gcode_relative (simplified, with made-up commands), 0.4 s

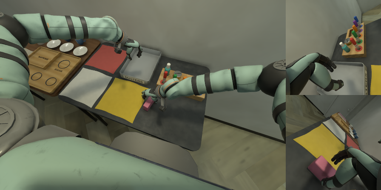R 374 81 67, 0 0 -100, 27 96 0, 52, tips 13 7 104, 18 72 105, 4 72 106. L 535 214 202, 0 0 -100, -72 69 0, 34, tips 12 -16 104, 17 -63 105, 3 -62 105. Base. Head 17 57. Camera 85 22 639, 47 16 -87, 29 -96 -1

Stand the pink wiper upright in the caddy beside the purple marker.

T1 G91 G1 X-1.1 Y-0.3 Z-14.2
T2 G91 G1 X0.0 Y0.0 Z0.0 A0.0 B0.0 C0.0 S34.9
